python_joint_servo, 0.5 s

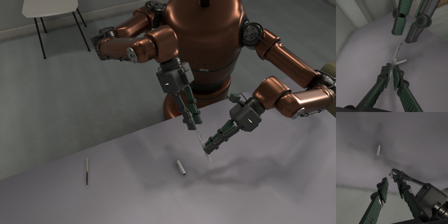R joints 114 36 -48 70 -93 81 163, 745 139 942, 31 52 -80, -94 27 -19, 25. L joints 65 74 -18 101 -91 60 -44, 769 207 863, 63 -53 -58, -78 -35 -52, 10. Torso joints 94. Camera 1237 242 1585, -60 -23 -77, -36 93 -1
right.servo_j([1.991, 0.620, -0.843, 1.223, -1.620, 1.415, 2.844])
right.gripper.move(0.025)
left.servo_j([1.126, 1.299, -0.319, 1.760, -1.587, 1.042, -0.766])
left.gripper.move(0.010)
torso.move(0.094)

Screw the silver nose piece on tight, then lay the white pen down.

right.servo_j([1.981, 0.655, -0.831, 1.257, -1.606, 1.430, 2.846])
left.servo_j([1.145, 1.298, -0.332, 1.754, -1.594, 1.060, -0.796])
left.gripper.move(0.000)
